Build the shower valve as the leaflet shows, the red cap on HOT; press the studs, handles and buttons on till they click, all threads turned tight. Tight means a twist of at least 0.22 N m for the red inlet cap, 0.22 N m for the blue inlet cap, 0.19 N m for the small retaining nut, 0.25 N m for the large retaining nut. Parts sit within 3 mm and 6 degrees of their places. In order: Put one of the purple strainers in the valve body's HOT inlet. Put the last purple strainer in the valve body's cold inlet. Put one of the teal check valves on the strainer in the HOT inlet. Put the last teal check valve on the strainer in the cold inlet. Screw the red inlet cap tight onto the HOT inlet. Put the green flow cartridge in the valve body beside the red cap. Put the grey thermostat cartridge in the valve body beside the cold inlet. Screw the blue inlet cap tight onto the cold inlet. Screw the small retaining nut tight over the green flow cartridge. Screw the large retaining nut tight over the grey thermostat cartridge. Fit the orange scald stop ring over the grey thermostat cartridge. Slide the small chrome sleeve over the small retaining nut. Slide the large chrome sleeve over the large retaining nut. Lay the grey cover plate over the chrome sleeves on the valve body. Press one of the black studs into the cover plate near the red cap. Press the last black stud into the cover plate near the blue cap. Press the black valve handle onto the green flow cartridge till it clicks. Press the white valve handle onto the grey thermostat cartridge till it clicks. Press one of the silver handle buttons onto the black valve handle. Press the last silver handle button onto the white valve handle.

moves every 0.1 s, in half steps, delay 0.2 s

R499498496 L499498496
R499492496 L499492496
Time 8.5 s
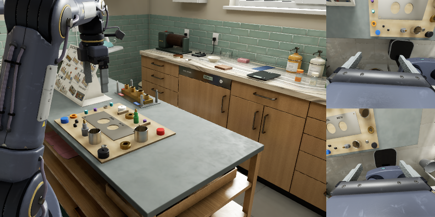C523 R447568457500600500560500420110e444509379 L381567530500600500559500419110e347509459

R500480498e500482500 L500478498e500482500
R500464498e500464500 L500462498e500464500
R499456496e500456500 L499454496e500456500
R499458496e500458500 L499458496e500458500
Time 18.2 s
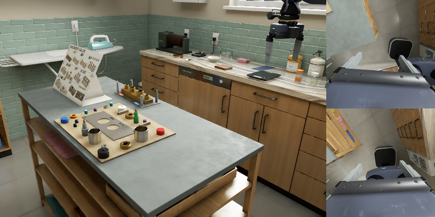C523 R701557546500600500595500530110e773499516 L611556507500600500596500529110e666498451

B506491503
B504494502
hold
hold
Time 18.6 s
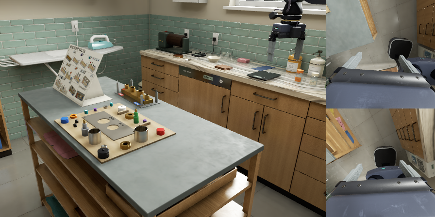C523 R704557550501600500595499531110e777499522 L614557510500600500595500530110e670498456

hold
hold
hold
hold
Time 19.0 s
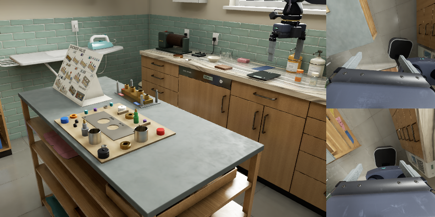C523 R704557551501600500595499531110e777499523 L614557510500600500595500531110e671498456

B502501501
B506502502
B511503503
B517504504
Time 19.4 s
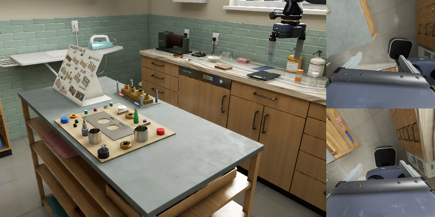C523 R704557551501600500595499531110e777499523 L614557510500600500595500531110e670498456

B522505505
B526506506
B530508507
B535510508
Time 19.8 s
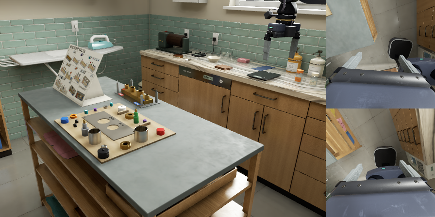C523 R700557555500600500595499532110e772499530 L611557514500600500595500532110e667498461

B539511509
B544512511
B548513512
B550513513
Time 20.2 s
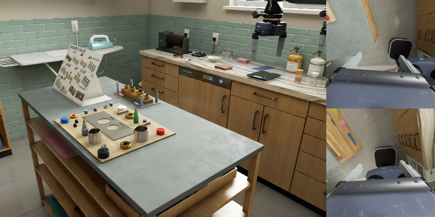C523 R688557568500600500594499535110e763499543 L600557524500600500594500534110e658498472

B555514514
B557515514
B560517514
B562518515
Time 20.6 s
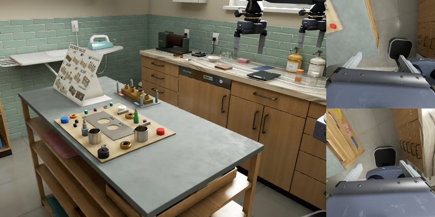C523 R672558585501600500592499538110e747499562 L586557538500600500593500538110e646498488

B566518516
B567518517
B569519517
B570519517
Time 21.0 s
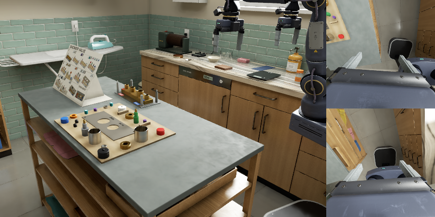C523 R651558604501600500591499543110e727499585 L567557553500600500591500542110e629498506

B572520518
B573520518
B572520517
B573520518
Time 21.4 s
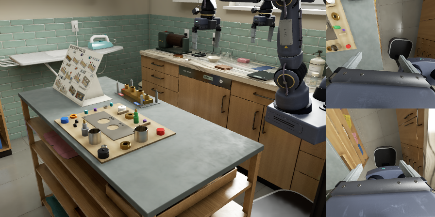C523 R626557625500600500588500547110e703499610 L545556570500600500588500547110e610498526

B572520518
B572520518
B570519517
B568518516
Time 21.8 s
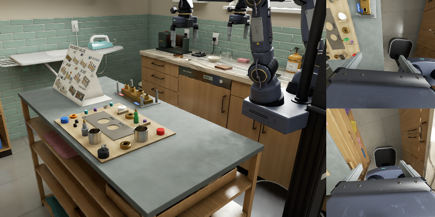C523 R600557645501600500585499552110e678499634 L522557586500600500586500551110e589498545

B566518516
B566518517
B563518516
B559517514
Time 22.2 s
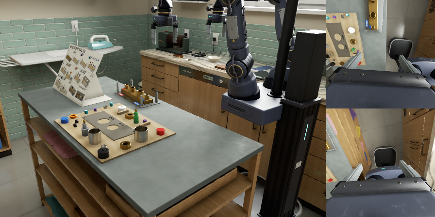C523 R574557663500600500583500556110e652498656 L499556599500600500583500556110e568498563

B556515513
B553514513
B550513513
B545512511
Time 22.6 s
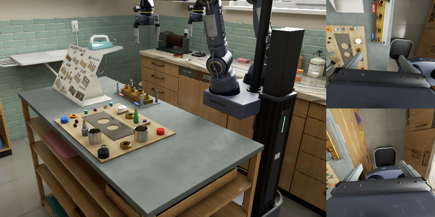C523 R550558678501600500580499560110e628499674 L477557611500600500581500559110e549498577

B542511510
B538510509
B534509509
B529508507
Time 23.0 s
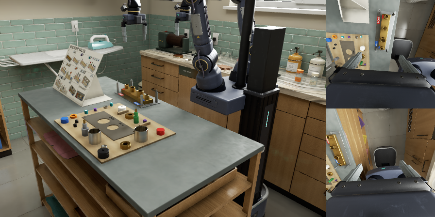C523 R531558688501600500578499563110e610499688 L461557619500600500578500562110e533498588

B525507506
B520505505
B515504504
B510503502
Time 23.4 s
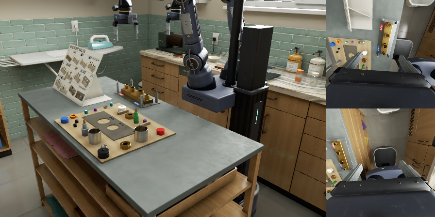C523 R519558695501600500577499564110e597499696 L450557624500600500577500564110e523498594

hold
hold
hold
hold
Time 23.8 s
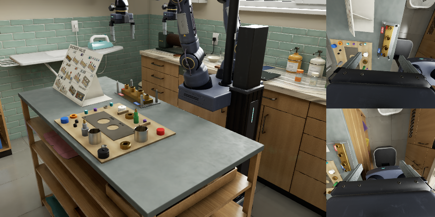C523 R514558697501600500576499565110e593498699 L446557626500600500577500564110e520498596

hold
L502496489500498500497
R504498499 L503498473500494500483
L505516444500474500500
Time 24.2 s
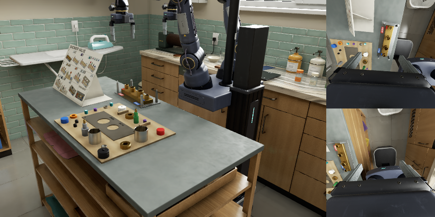C523 R514557697500600500576499565110e593499699 L447557625500600500577500564110e519498596

L504540416500450500469
L503556400500440500500
L502562394500438502467
L494566394500438502500
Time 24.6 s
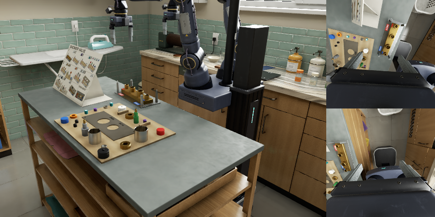C523 R514557697500600500576499565110e593499699 L447561614501600500562500578098e523498595

L485570391500436500482
L468570398498438500500
L452568409498440500486
L437568418500438500500
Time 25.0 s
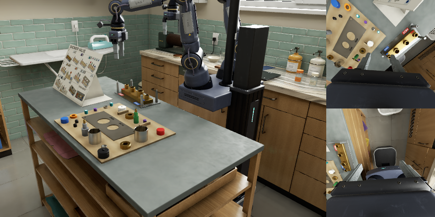C523 R514557697500600500576499565110e593499699 L445576591501600501519499598051e520498597

L428568423498438502494
L427568433498438502500
L438562448500442502500
L460552468500456502500
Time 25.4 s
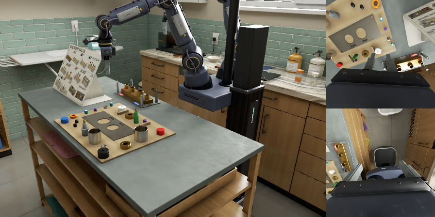C523 R514557697500600500576499565110e593499699 L431591572501600500473500596031e500505600

L483536487498472502500
L496516499498486502500
L500502502500496500500
hold
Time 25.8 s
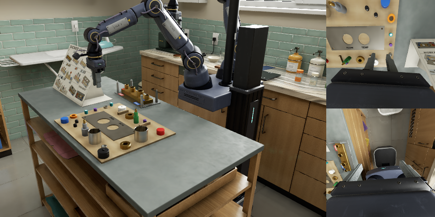C523 R514557697500600500576499565110e593498699 L422603564500600500442500582031e486515599

hold
hold
L504498501
hold
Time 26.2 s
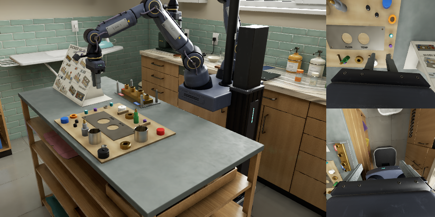C523 R514557697501600500576499565110e593499699 L422604564500600500441500581031e486515599

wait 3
L504496499
hold
hold
L504498501
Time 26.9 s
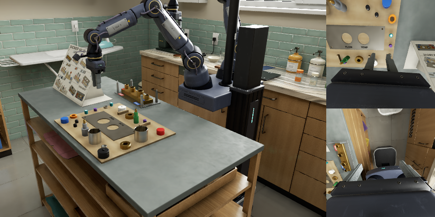C523 R514557697501600500576499565110e593499699 L422603564500600500441500581031e486515599

hold
hold
L499500504
L494506513
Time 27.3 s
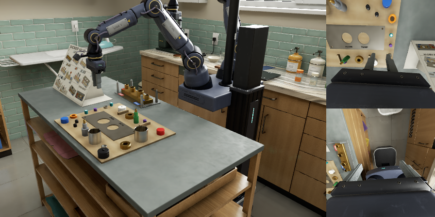C523 R514557697501600500576499565110e593499699 L422603564500600500441500581031e486515599

L485536529
L479566540
L477584543500500502500
L478582536
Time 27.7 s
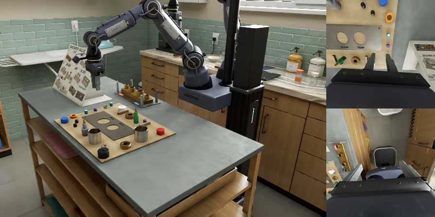C523 R515557697500600500576499565110e593499699 L419609569500600500441500581031e484516600

L488562522
L496540511
L502518502
hold
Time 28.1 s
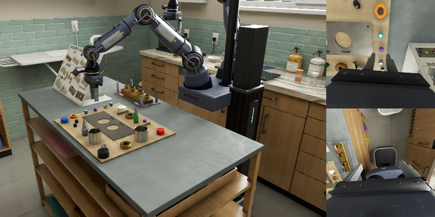C523 R514557697501600500576499565110e593499699 L415624575500600500441500581031e476523603

hold
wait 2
L502506500
L500516500
L500532500
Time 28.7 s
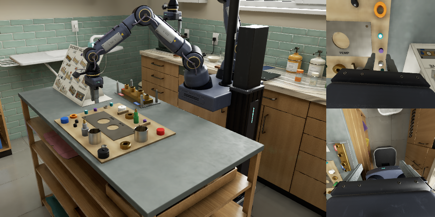C523 R514557697501600500576499565110e593498699 L415627575500600500441500581031e476525602

L500542500
L502536500
L502522500
L502510500
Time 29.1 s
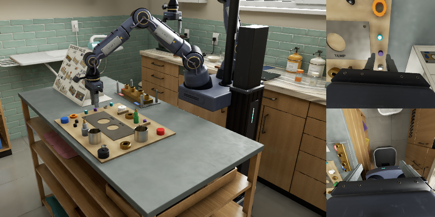C523 R514557697500600500576499565110e593499699 L415633575500600500441500581031e473528602

hold
hold
L504498499500500500479
hold
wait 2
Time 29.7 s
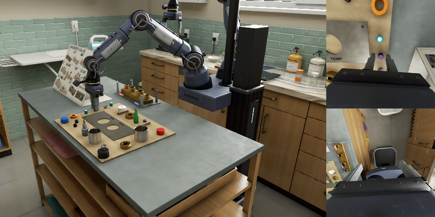C523 R514557697500600500576499565110e593498699 L415637575500600500441500581031e471530602

hold
hold
hold
hold
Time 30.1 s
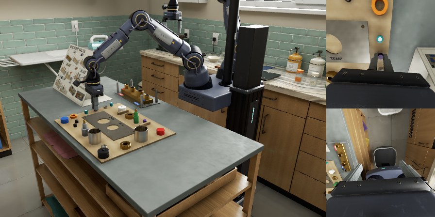C523 R514557697501600500576499565110e593498699 L415637575500600500441500581016e471530602

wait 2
L502484502
L507468507
L529458529
L552456554
L567466571
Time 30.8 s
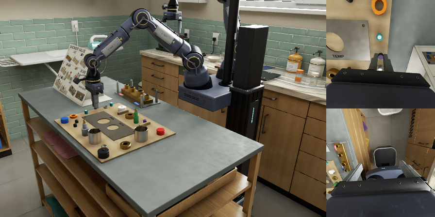C523 R514557697501600500576499565110e593498699 L416633577500600500441500581016e473528602

L578476584
L580482588
L579482592
L571482595
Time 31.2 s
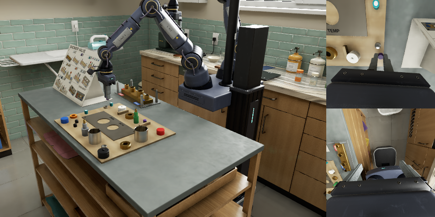C523 R514557697501600500576499565110e593499699 L430626593499600500441500581016e484515608

L560482601
L545484608
L532484614
L516484615
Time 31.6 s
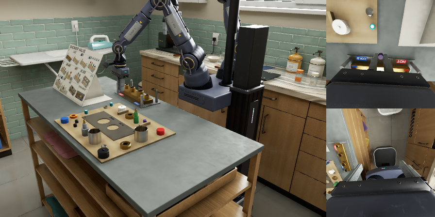C523 R514557697501600500576499565110e593499699 L444623614499600500441500581016e496506611

L506484615
L499492612
L499500600
L501512565
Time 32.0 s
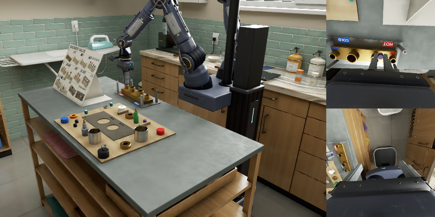C523 R514557697501600500576499565110e593499699 L447620639500600500441500581016e498504619

L501518528
L501514508
hold
hold
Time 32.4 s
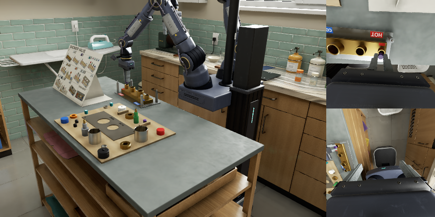C523 R514557697500600500576499565110e593499699 L446623651500600500441500581016e496507627

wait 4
L502500500
L500504500
L500506500
L500506500
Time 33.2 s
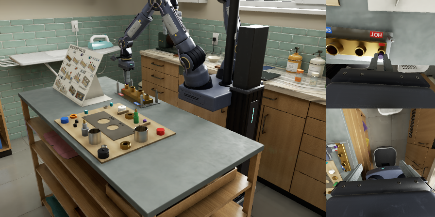C523 R514557697501600500576499565110e593499699 L446623651500600500441500581016e495507628

L500508500
L500508500
L502506500
L502506500
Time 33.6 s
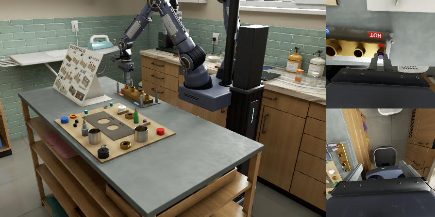C523 R514557697500600500576499565110e593499699 L446625651500600500441500581016e494508629

L502506500
hold
L502498500500500500500
hold
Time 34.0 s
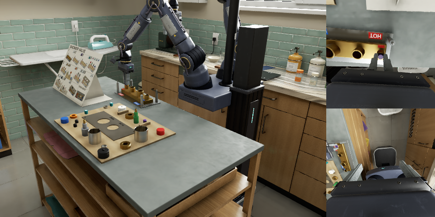C523 R514557697500600500576499565110e593499699 L446627651500600500441500581016e493509630

hold
L502498500500500500510
hold
hold
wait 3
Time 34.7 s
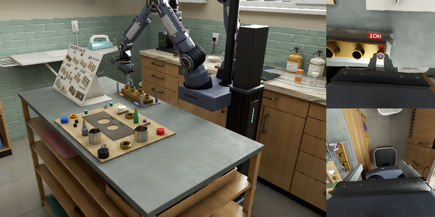C523 R514557697501600500576499565110e593499699 L445627651500600500441500581026e492509630

L504490499
L504476499
L511460484500506500500
L525448455500518500500
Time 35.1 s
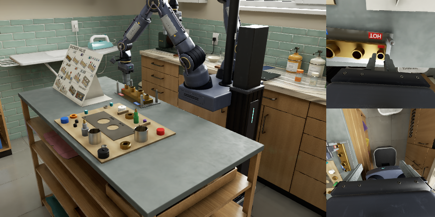C523 R514557697501600500576499565110e593499699 L445627651500600500441500581026e493509629

L540452424500530500500
L550474402500538500500
L556490389500544500500
L557498383500544500500
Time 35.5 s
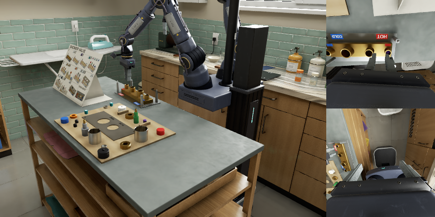C523 R514557697501600500576499565110e593498699 L450617642500600500451500587026e500503619

L557500384498544500503
L559500384498544500500
L555500385498542500500
L548502382500544500500
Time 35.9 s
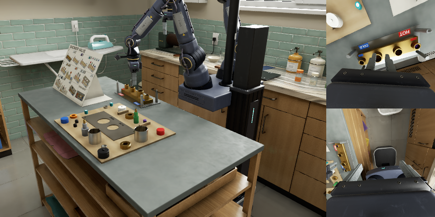C523 R514557697501600500576499565110e593499699 L461617617500600501482499598026e512499602

L542502381500544498500
L536500378498542500500
L529500377498542500500
L524500384498540500500
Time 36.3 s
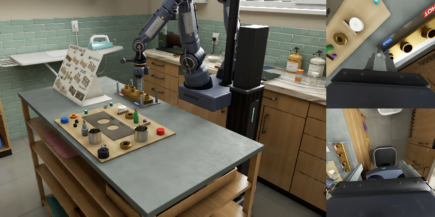C523 R514557697501600500576499565110e593499699 L471617595500600501511499599029e522498595

L521500387498540500503
L518502391498540500500e427518521
L516506392498540500500e416528509
L516520396498540500500
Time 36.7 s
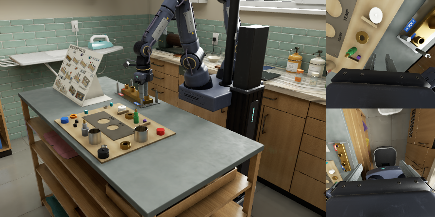C523 R514557697500600500576499565110e593499699 L477617566500600501543499590029e516499598

L516532406498542500500
L512538443498530500500
L506534479498514500500
L504520497498506500500
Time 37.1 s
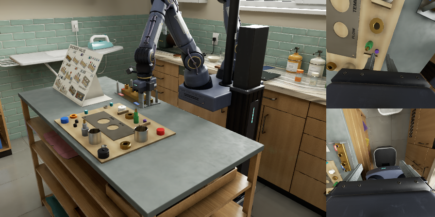C523 R514557697500600500576499565110e593499699 L480622544500600500568499574032e498507596

hold
hold
hold
hold
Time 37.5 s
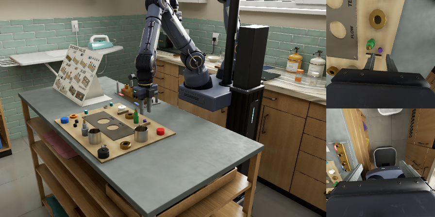C523 R515557697500600500576499565110e593498699 L481627542500600500573500569032e493511594

L500506502
L500518502
L498532502
L498542502
L500538502
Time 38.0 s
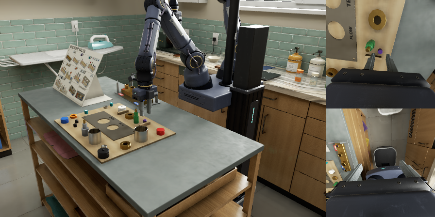C523 R514557697500600500576499565110e593498699 L480629542501600500573500569032e492512593

L502524500
L502510500500500502500
hold
hold
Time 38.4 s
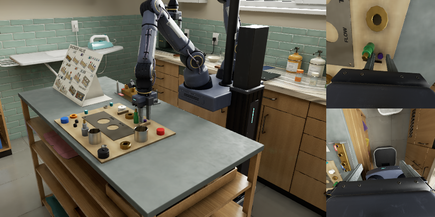C523 R514557697500600500576499565110e593498699 L480637542500600500573500569032e488516591

L502498500500500500478
hold
hold
hold
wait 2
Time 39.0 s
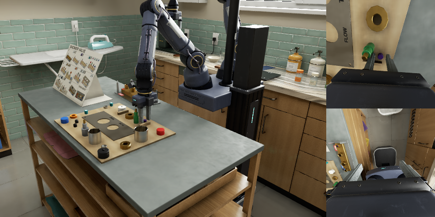C523 R514557697500600500576499565110e593498699 L480637542500600500573500569030e488516590

hold
hold
L502484502
L501470508500494500500
L502456534500472500500
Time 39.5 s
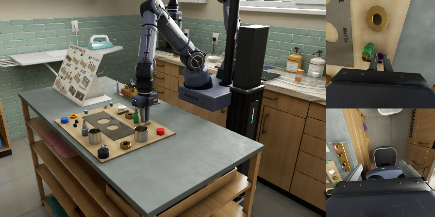C523 R514557697500600500576499565110e593498699 L480637542500600500573500569016e488516590

L501450563500452500500
L500454581500446500500e554450552
L501464585502450500500e560456540
L501474577502456500500
